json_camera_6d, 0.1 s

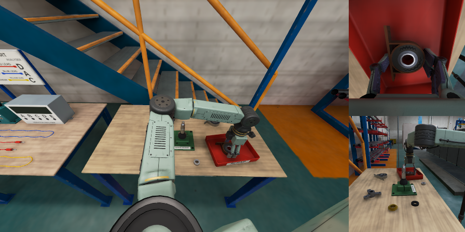R 309 184 658, -1 74 67, -2 67 -74, 77. Base. Camera 602, 0 -74 -68
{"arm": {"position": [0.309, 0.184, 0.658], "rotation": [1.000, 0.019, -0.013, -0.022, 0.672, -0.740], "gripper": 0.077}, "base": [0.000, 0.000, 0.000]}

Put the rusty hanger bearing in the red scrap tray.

{"arm": {"position": [0.309, 0.184, 0.658], "rotation": [1.000, 0.019, -0.013, -0.022, 0.672, -0.740], "gripper": 0.092}, "base": [0.000, 0.000, 0.000]}
